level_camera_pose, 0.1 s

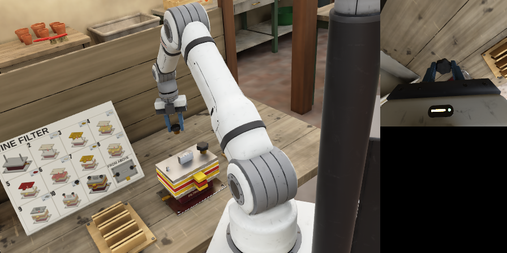R -144 651 1082, 3 100 -7, 100 -3 -6, 37. Base. Camera 771, -7 52 85, 99 14 0
R464663520503600493600497494037 B500500500

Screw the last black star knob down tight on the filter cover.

R463657510503600493599498512029
